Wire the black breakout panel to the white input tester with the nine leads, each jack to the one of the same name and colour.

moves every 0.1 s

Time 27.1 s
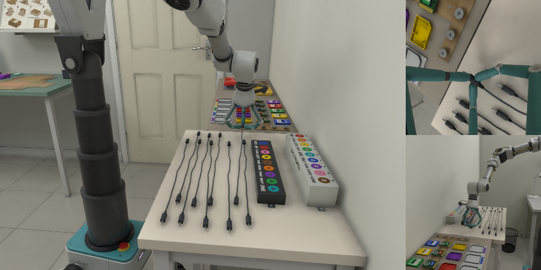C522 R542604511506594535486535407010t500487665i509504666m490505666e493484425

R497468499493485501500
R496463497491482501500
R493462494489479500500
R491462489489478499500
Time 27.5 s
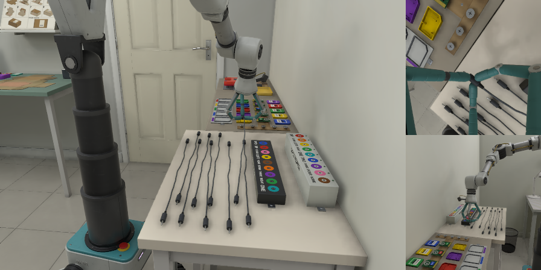C522 R541595510500596528502528404010t500487665i509504666m490505666e495476427

R488465484489478499500
R485469478489478499500e503467496
R482475474489478498500e502470493
R480480474489478497500e501471493
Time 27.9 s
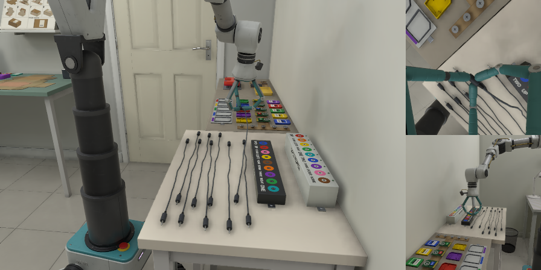C522 R537585503496599516525517405010t500487665i509504666m490505666e496465425

R480484486489478496500
R481485503489478496500
R486489520489478496500
R491493532490478495500t500506496i489496494
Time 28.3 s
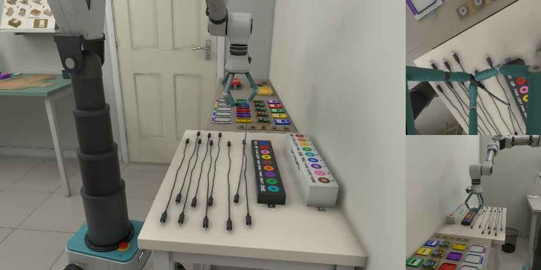C522 R531580500498600504548505412010t500487665i509504666m490505666e496459428

R496496538490478494500e501511540
R499497540491478493500e500520538
R499499541491478493500e498526536
R500499541492479492500e496526533
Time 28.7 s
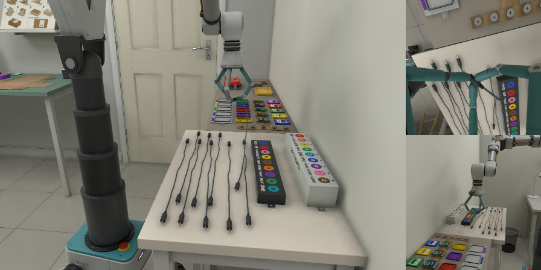C522 R531580511505600495567493426010t500487665i509505666m490505666e496463440

R500500538493481493500e495526530
R501499533495484493500e495525524
R501499522496489495500e496518516
hold
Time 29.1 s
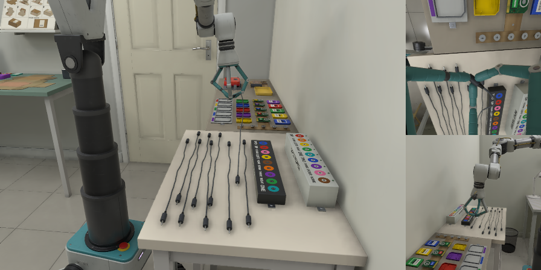C522 R532580521513599490579484440010t500487665i509505666m490505666e495470449

R500499505
hold
hold
hold
